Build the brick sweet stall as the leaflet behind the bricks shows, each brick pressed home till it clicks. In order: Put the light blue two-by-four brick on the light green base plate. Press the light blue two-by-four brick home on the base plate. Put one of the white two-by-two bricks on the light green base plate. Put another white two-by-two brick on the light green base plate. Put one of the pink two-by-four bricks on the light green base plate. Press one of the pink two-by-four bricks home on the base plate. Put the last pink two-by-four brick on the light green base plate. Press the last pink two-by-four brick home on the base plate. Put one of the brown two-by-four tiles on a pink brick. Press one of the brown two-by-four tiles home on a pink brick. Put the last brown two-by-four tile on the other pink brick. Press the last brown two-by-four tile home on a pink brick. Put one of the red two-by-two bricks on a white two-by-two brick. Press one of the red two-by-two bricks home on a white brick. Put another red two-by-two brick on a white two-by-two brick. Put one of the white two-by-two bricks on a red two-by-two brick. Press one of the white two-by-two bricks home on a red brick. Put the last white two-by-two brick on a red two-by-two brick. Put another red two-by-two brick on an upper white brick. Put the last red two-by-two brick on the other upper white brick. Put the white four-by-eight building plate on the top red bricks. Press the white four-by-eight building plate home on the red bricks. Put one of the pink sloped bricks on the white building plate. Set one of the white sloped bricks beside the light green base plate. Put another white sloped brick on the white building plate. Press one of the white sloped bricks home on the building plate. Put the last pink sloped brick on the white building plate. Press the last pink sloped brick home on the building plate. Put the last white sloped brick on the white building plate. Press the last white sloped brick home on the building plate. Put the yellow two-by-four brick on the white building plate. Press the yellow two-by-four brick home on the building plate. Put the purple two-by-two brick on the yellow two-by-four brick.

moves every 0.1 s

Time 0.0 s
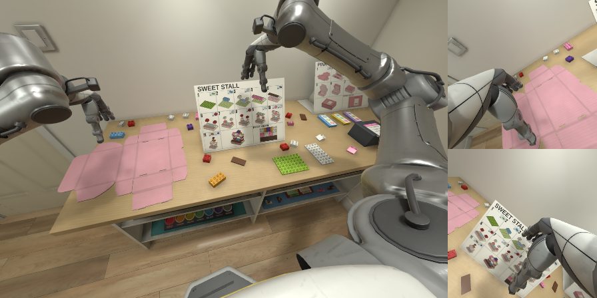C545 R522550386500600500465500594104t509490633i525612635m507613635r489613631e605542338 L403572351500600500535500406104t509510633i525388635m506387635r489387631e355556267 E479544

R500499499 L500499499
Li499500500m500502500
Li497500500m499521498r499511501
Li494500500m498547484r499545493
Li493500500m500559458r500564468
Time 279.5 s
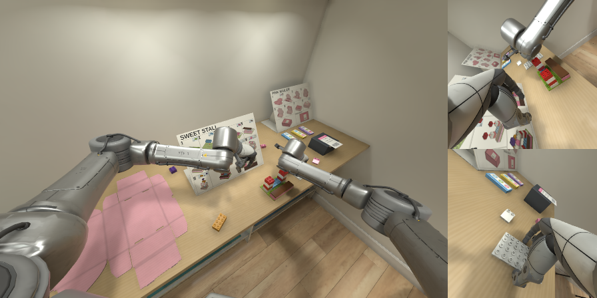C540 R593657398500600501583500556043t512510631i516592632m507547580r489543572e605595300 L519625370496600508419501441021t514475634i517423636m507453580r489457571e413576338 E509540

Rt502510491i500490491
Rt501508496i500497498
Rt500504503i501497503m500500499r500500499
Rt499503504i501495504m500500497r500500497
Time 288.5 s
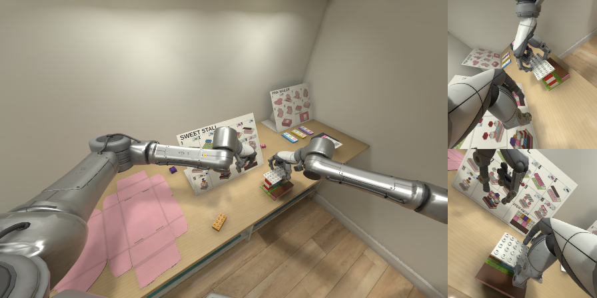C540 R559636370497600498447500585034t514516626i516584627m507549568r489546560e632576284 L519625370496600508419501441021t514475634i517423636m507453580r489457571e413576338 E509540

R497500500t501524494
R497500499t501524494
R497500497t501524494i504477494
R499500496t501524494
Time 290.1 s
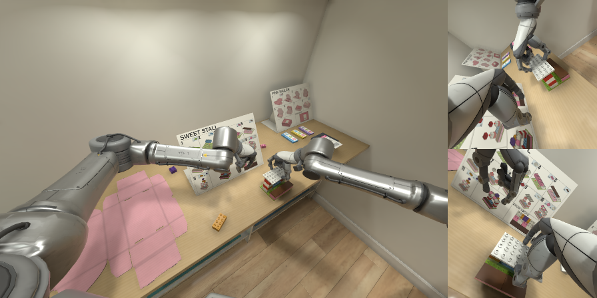C540 R558636371497600498447500585034t514517626i516585627m507549568r489546560e631576284 L519625370496600508419501441021t514475634i517423636m507453580r489457571e413576338 E509540

R500506498t501524494
R500505498t501523494
R500502499t501523494
R500501499t500512498i501488498
Rt500500501i500499500
Rt500499501i500501501
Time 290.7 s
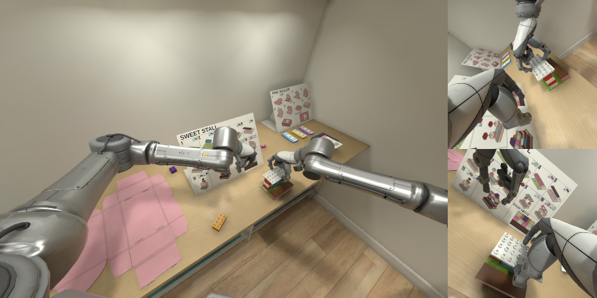C540 R558636370496600498447500585034t514516626i516585627m507549568r489546560e632576284 L519625370496600508419501441021t514475634i517423636m507453580r489457571e413576338 E509540

hold
Rt500498502i500502502
Rt499497502i500502502
Rt498493505i500506506m500500501r500500501
Rt498491506i501506508m500499506r500498505
R499500499t499494505i501505507m500498508r500497507
Rt499498502i500503503m500498508r500497507
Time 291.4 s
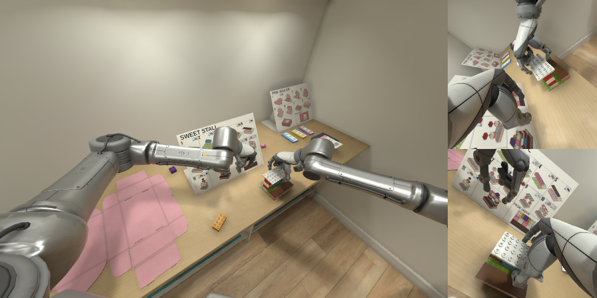C540 R558636370496600497447500585048t511507633i517594636m507547573r489544564e631576283 L519625370496600508419501441021t514475634i517423636m507453580r489457571e413576338 E509540

Ri499501500m500500506r500499506
Rt500502500m500500504r500500504
R499497499t500500501m500501503
R500495499t500499500i500500499m500500502r500500502
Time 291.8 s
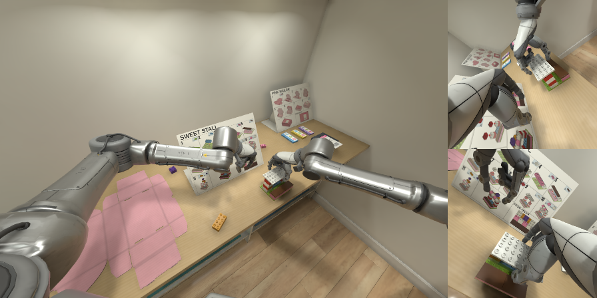C540 R558636370496600497447500585046t512508634i516595636m507547579r489543570e631576283 L519625370496600508419501441021t514475634i517423636m507453580r489457571e413576338 E509540

R501493500t500499500r500500501
R504492503
R504494504
hold
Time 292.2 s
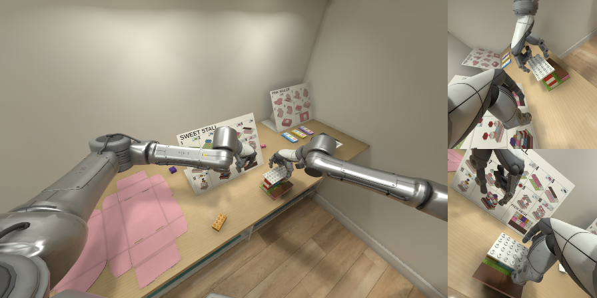C540 R560634371496600497447500585047t512507634i516594635m507547580r489543571e632574284 L519625370496600508419501441021t514475634i517423636m507453580r489457571e413576338 E509540

R500499500
hold
Rt501504497i500496497
Rt501505495i500495495
Rt501505495i500495495
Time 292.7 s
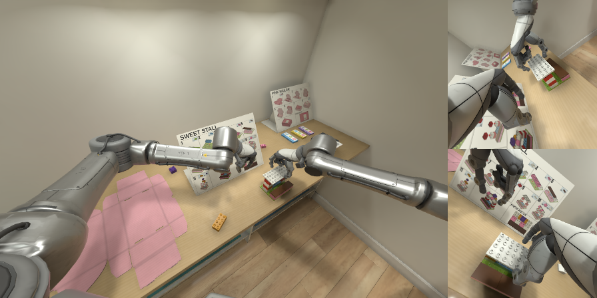C540 R560634372496600497447500585040t513512630i516590631m507547580r489543571e632574284 L519625369496600508419501441021t514475634i517423636m507453580r489457571e413576338 E509540

Rt501504495i500496495
Rt501504495i500496495
Rt501504495i500496495
Rt501503496i500496496
Rt500502497i500495497
Rt500502499i500495499
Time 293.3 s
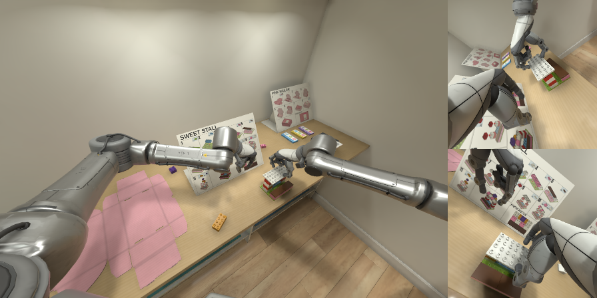C540 R560634372496600497447500585031t514518623i516582624m507547580r489543571e632574284 L519625369496600508419501441021t514475634i517423636m507453580r489457571e413576338 E509540

hold
Rt501503500i501495500
Rt501503500i501495500
Rt501503500i501495500
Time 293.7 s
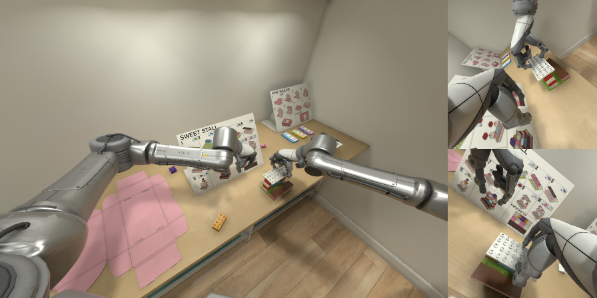C540 R560634372496600497447500585025t515520622i517576623m507547580r489543571e632574284 L519625369496600508419501441021t514475634i517423636m507453580r489457571e413576338 E509540

Rt500503500i500495500
Rt500503500i500495500
Rt501505500i501495500
Rt501505500i501495500
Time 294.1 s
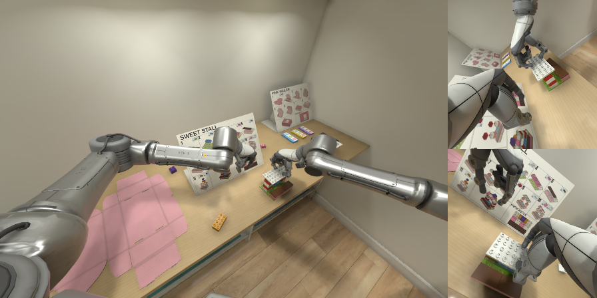C540 R560634372496600497447500585018t515524622i518570624m507547580r489543571e632574284 L519625369496600508419501441021t514475634i517423636m507453580r489457571e413576338 E509540

Rt501505500i501495500
Rt501505500i500495500
Rt501505500i500495500
Rt501505500i500495500
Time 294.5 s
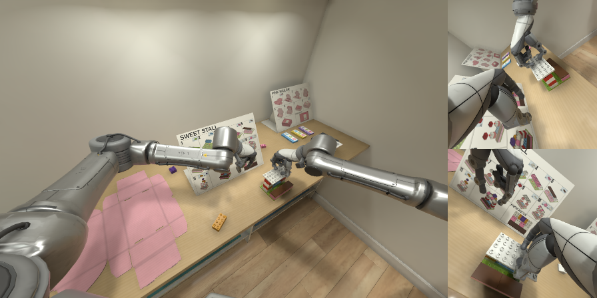C540 R560634372496600497447500585009t516530622i519565624m507547580r489543571e632574284 L519625369496600508419501441021t514475634i517423636m507453580r489457571e413576338 E509540

Rt501505500i501495500
Rt501505500i501495500
Rt501505500i501495500
Rt501505500i500495500
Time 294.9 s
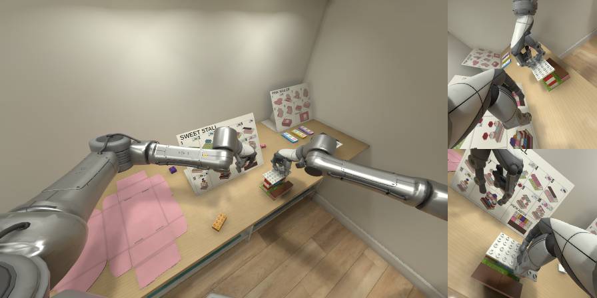C540 R560634372496600497447500585000t517536622i520559624m507547580r489543571e632574284 L519625369496600508419501441021t514475634i517423636m507453580r489457571e413576338 E509540

Rt501505500
Rt501505500
Rt501505500
R499500499t501505500
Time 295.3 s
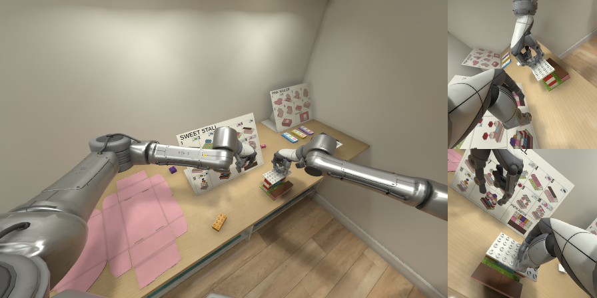C540 R560634372496600497447500585000t518542622i519556624m507547580r489543571e632574284 L519625369496600508419501441021t514475634i517423636m507453580r489457571e413576338 E509540

R499504499t500502499i501496498
R500510498t500503499m500500497r500500497
R500515497
R500517497t500503499m500500496r500500497
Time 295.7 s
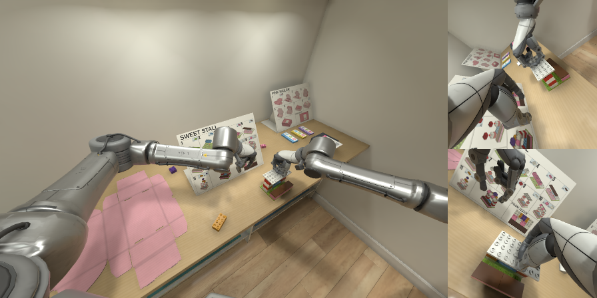C540 R560636372496600498447500585000t518543622i520555623m507547578r489543569e632576284 L519625370496600508419501441021t514475634i517423636m507453580r489457571e413576338 E509540

R500522496t501510497i502491495m500500497r500501497
R500521496t502516494i503484491m500500497
Rt502519493i503482489m500500497r500500497
R499520496t502519494m500500497r500501497
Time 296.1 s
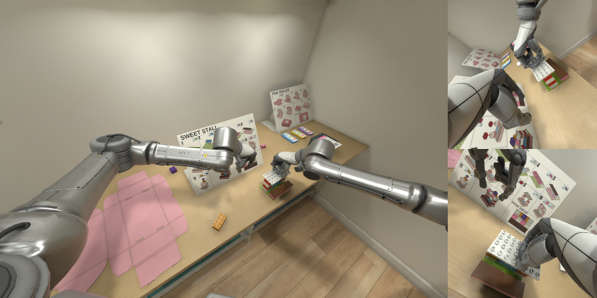C540 R560637373496600499447499585000t519544619i521554621m507547574r489544566e632578284 L520625370496600508419502441021t514475634i517423636m507453580r489457571e413576339 E509540

Rt502518494m500500497
R499512497t502519494m500500497r500501497
R499499499t502519494m500500497r500501497
R499493500t502519494m500501497e500491504
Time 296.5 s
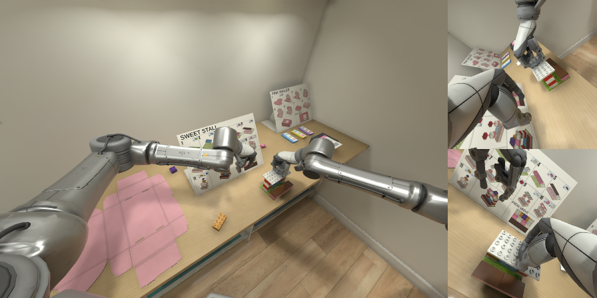C540 R560637372497600497447500585000t519544620i520554622m507547570r489545562e631577284 L520625370496600508419501441021t514475634i517423636m507453580r489457571e413576339 E509540

R499493500t502518493r500501498e500493503
R499494498t501516493i503484490m500501498r500501499
Rt502517492i504482489m500501499
Rt502518492i504481488
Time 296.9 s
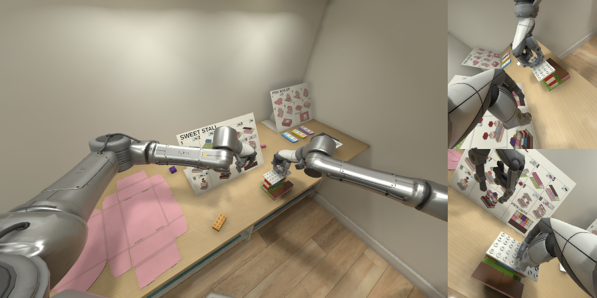C540 R560635372497600497447500585000t519545621i520555623m507548568r489546560e632575284 L519625370496600508419501441021t514475634i517423636m507453580r489457571e413576338 E509540

Rt502518492
Rt502518491
Rt502518491 L499499499
Rt503517492i504483488
Rt502511495i503488492m500501497r500501498
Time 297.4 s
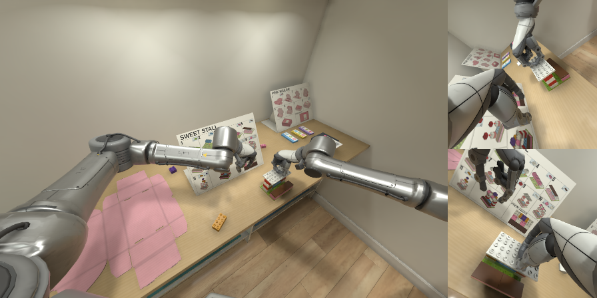C540 R560635372496600497447500585000t519545621i520554623m507549568r489547560e632575284 L519625369496600508419501441021t514475634i517423636m507453580r489457571e413576338 E509540

R499495499t501504498i502495496
R499489499t500498500i501500499
R499481499i501501500m500499503r500499502
R500476499m500498505r500498504
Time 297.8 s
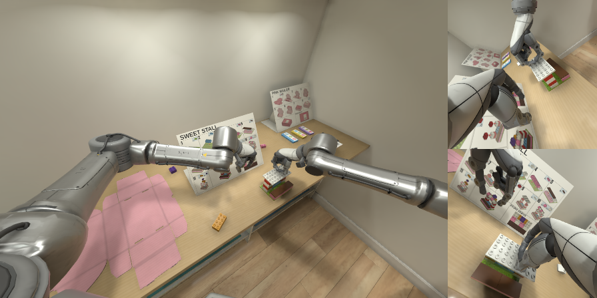C540 R560633372496600497447500585000t518543621i521556623m507550565r489547559e632573284 L519625369496600508419501441021t514475634i517423636m507453580r489457571e412576338 E509540

R500471499i500500499m500498506r500498505
R499469499t501505498i501495497m500499505r500499504
R499477499t502512494i502487492
R499489499t504517492i503483489m500501499r500500499
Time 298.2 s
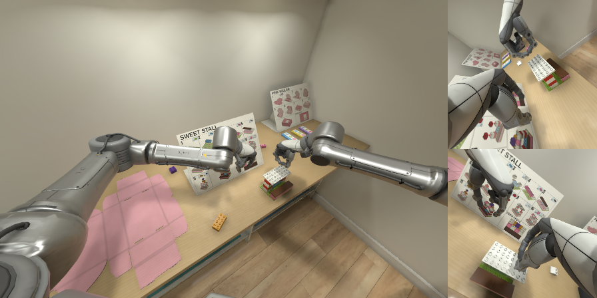C540 R560621372496600498447500585000t519543621i521555622m507547572r489545564e633566284 L519625369496600508419501441021t514475634i517423636m507453580r489457571e412576338 E509540

Rt502510496i502490494m500500497r500501497
Rt501504499i502497498m500500497
Rt500498501i501502501m500500497r500501497
Rt500498501i501502501m500501499r500500499
